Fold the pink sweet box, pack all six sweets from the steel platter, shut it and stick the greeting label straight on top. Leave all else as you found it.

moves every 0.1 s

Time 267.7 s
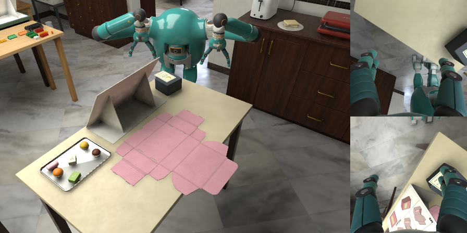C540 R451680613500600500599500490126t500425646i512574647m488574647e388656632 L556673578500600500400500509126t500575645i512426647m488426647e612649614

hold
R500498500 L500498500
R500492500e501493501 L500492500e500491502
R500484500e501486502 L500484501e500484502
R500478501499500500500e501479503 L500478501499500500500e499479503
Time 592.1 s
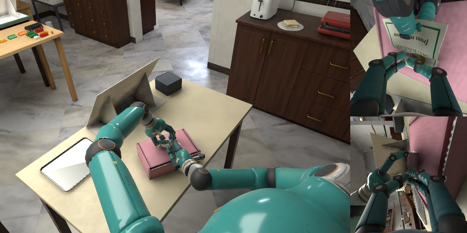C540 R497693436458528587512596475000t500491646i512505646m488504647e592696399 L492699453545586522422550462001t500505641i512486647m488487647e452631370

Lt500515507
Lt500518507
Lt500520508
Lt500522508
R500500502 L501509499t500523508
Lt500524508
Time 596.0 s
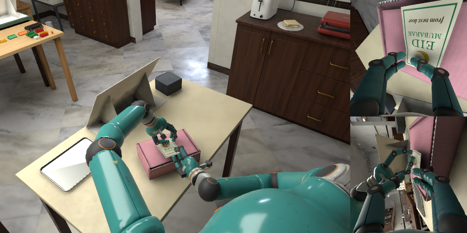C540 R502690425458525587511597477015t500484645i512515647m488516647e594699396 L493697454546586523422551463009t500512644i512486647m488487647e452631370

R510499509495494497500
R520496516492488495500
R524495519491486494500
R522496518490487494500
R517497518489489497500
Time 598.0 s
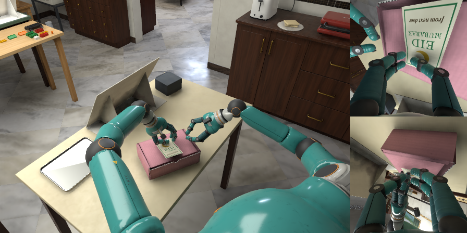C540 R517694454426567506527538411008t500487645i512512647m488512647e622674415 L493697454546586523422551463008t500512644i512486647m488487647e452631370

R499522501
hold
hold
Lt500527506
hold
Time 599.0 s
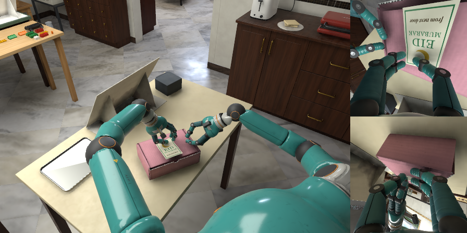C540 R517697455426567506527538411008t500487645i512512646m488512647e622676413 L493695454544587522420549465019t500523647i512486647m488487647e452629370

R500502501 L496487500502508508500
L496495500503511510500t500510501
L497499501503513511500t500499500
L498499501504513512500t500486498i500499500
L498500501504513512500t500481496
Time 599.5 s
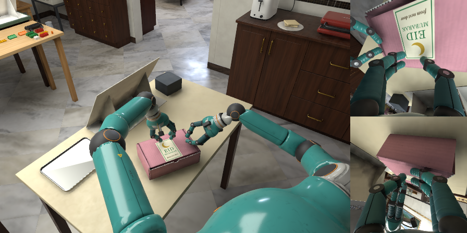C540 R517697455426567506527538411008t500487645i512511646m488512647e622676414 L491693454532593520408535484030t500534650i512486647m488486647e455624371

L497500501504513511500t500483496e509490504
L498500501504513511500t500490497
L499500500504513512500i500499500m500499500
L498501500503512512500
L498500501503512511500
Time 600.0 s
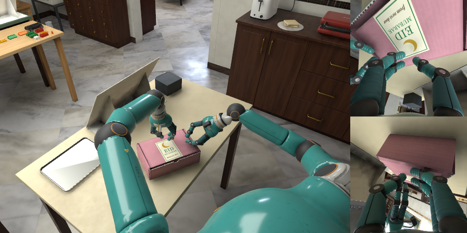C540 R517697455426567506527538411008t500487645i512511646m488512647e622676413 L489692454514597521401511512015t500517646i512485647m488485647e459619372

L497500501504513511500
L498500501504513511500i500499500m500499500
Ri500501501 L498500501504513511500
L498501500504513512500
L497501500504512512500
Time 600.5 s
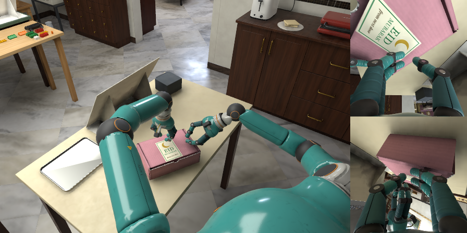C540 R517697455426567506527538411007t500487645i512511647m488512647e622676413 L488692454500596527406491534015t500517646i512484647m488484647e461615372

Ri500502501 L498500501504512511500t500501500
L498501501504513511500e505490500
L497501500503513511500
L498500500503512511500
L498500501504513512500i500499500m500499500
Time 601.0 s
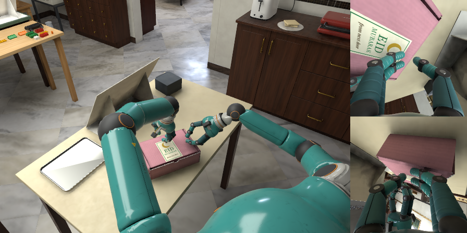C540 R517697455426567506527538411007t500487645i512511647m488512647e622676414 L486692455486592536423466555016t500518646i512484647m488484647e463610372

L497501500504513512500
L497500500504512511500
Ri500503501 L497500501504512511500
L497501500504513511500t500501500i500499500m500499500
L498501500504513511500e505491499
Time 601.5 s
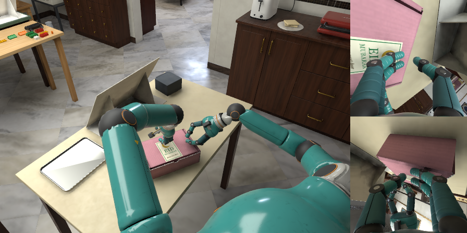C540 R517697455426567506527538411008t500487645i512511647m488512647e622676414 L484692455477584548448447567018t500518646i512483647m488483647e465606372

L497502500504512511500
L498512500503510510500
L499521499502508507500
L504516490501505504500
L509506481
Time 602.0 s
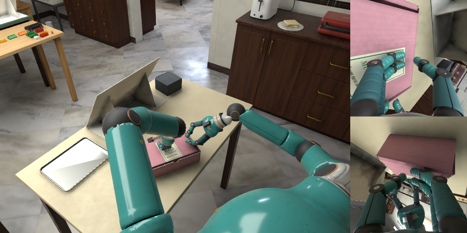C540 R517697455426567506527538411008t500487645i512511647m488512647e622676414 L485697453473578556466438571016t500519646i512486646m488486646e467606372

Ri500503501 L511504476
L512504475i500495502m500495502e502489497
L512504475m500494502
L512504474i500494502m500493502
Ri500504501 L512504474i500493502m500492502
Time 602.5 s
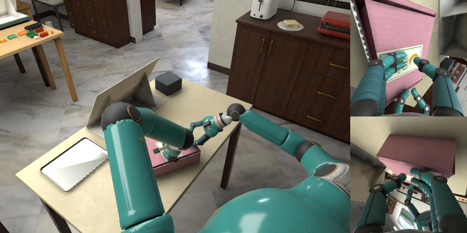C540 R517697455426567506527538411008t500487645i512511646m488512647e622677414 L491698439473578556467438571015t500519646i512486646m488486645e467601371

L512503477i500492502
L516503489i500491502m500491503
L520504502i500491502m500491503
L522504509i500491502m500491503
L520504510m500491502
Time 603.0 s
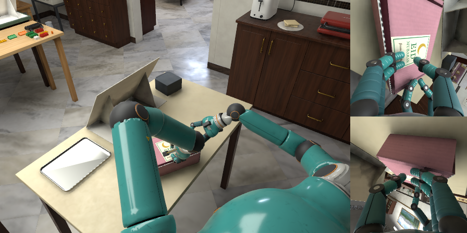C540 R517698455426567506527538411008t500487645i512511646m488512647e622676414 L500697438473578556467438571017t500519646i512484646m488484646e472601372

L509504516m500490502
L496504522i500492502
L489504525e500509503
L486505526i500493502m500492503e502510504
Ri500504502 L486505526
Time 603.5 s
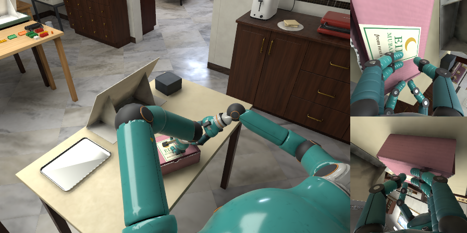C540 R517697455426567506527538411008t500487645i512512646m488512647e622676413 L498696449473579555466438571020t500519646i512481646m488481646e474604374

L486505525
L486505526
L487506525i500496502m500494502
L491506516
Lm500495502
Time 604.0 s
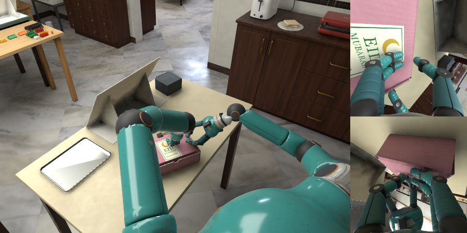C540 R517697455426567506527538411008t500487645i512511647m488512647e622676413 L493696459474579555466439571021t500519646i512481647m488481647e474610375

Li500497502
hold
R500500501 L497503500t500501500i500496502m500494502
R503485502 L495488490499500498500
R508469502i500504501 L491471478498500496500t500503500i500493501m500492502e479467484
R518464503i500500499e504489505 L484469466496501492500i500498499m500498500e466464475
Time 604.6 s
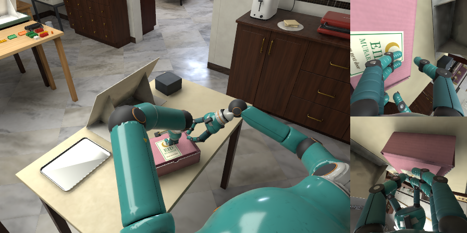C540 R518691456426567506527538411009t500487645i512515648m488512647e623673415 L491690455476580555465440572026t500520646i512477649m488476649e469603372

R529472504i500497499e520486500 L476481457493502489500t500503499i500500498m500501498e453474469
R535480506i500497499 L472490455492502488500t500503500i500500499e448483464
R537481508 L472492454492502487500t500504500i500499499m500500499e449488460
R537483507 L472493454492503487500t500504500i500497499m500497499e452493457
R535484506 L471493454492503487500t500504500i500497500m500497500e453499453
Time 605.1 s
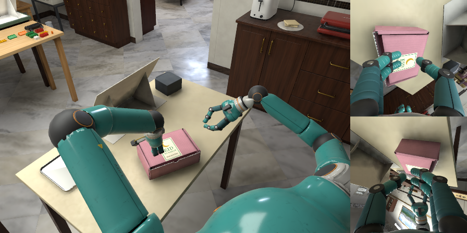C540 R537678458426567506527538411008t500487645i512512647m488512647e636666413 L477683430497590544457459580031t500525645i512476647m488476647e443593352

R522490503 L471493453492503487500t500504500i500496500m500496500e456505451
R507497501 L472492454492503487500t500504500i500496500m500496500e461507449
L471494454492503487500t500504500i500496500m500496500e466511448
L473494458492502488500i500497500m500497500
L484496474495501492500
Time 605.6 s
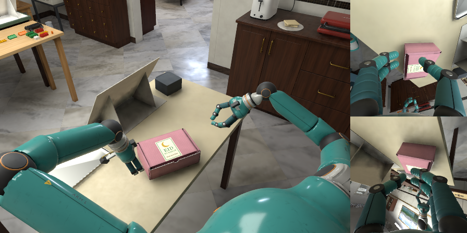C540 R542676459426567506527538411008t500487645i512512647m488512647e640664412 L462679405520593532454480587042t500530645i512471647m488471647e422597324

L495498491
hold
hold
hold
hold
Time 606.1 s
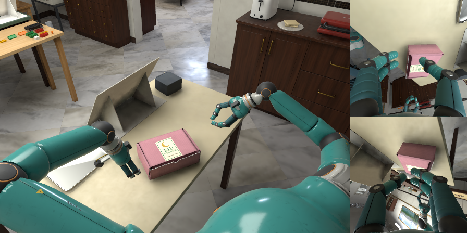C540 R542675459426567506527538411008t500487645i512512647m488512647e640664412 L461679403523593530454483587044t500531645i512470647m488470647e421598321

R500499499
hold
hold
hold
R512493497t500493500i500507500m500508500 L494493489t500507500i500492500m500492500
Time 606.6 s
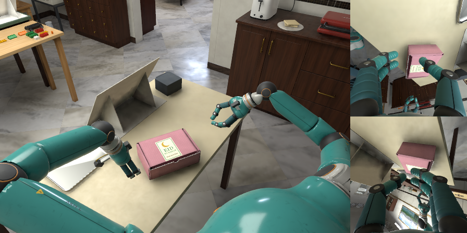C540 R543675459426567506527538411008t500487645i512512647m488512647e640664412 L461679403523593530454483587044t500531645i512470647m488470647e421598321

R524486495t500485500i500516500m500516500 L489486479t500516500i500484500m500484500
R529482493t500477500i500523500m500523500 L487482475t500523500i500477500m500477500
R527484494t500474500i500527500m500527500 L488484476t500525500i500475500m500475500
R516491497t500472500i500528500m500528500 L492491486
Rt500473499i500528499m500529499 L497498496
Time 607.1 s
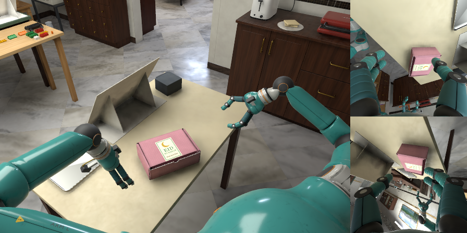C540 R555668456426567506527538411076t500453646i512546648m488545647e649659407 L455671392523593531454482587102t500560646i512441647m488441647e418599306

Rt500481499i500520499m500520499 L500500500499501500500
hold
Rt500496500 L500500500
R500500500
hold
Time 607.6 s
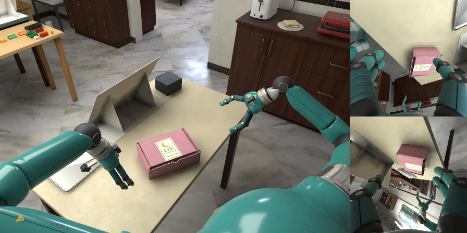C540 R555668456426567506527538411106t500438645i512561647m488561646e649659407 L455671392523593530455483588105t500562646i512439647m488439647e418599307

hold
hold
hold
hold
hold
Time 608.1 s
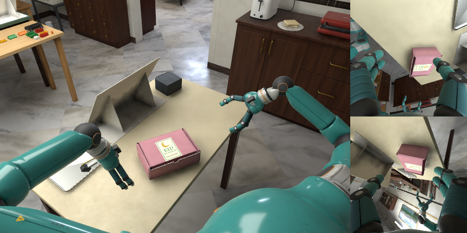C540 R555668456426567506527538411106t500438645i512561647m488561646e649659407 L455671392523593530455483588105t500562646i512439647m488439647e418599307

hold
hold
hold
hold
hold
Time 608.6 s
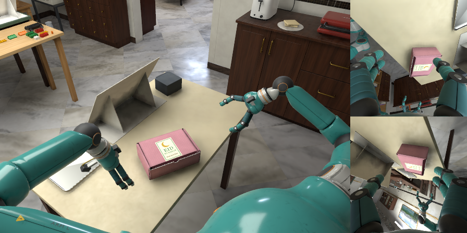C540 R555668456426567506527538411106t500438645i512561647m488561646e649659407 L455671392523593530455483588105t500562646i512439647m488439647e418599307

done
